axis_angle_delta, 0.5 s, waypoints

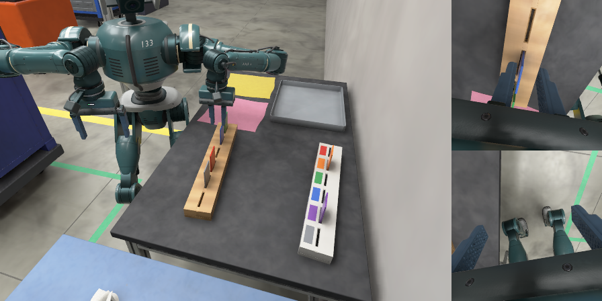R 474 -29 202, 0 0 -100, 0 -100 0, 110. L 336 299 141, 1 1 -100, -26 -96 -1, 27. Base. Camera 1150 269 654, -78 5 -62, 7 100 0

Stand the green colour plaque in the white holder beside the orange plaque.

right position: 0.1 0.0 0.0; rotation: 0.11 0.98 -0.16 0.1
left position: 0.1 0.0 0.0
base: -9.3 3.4 0.3
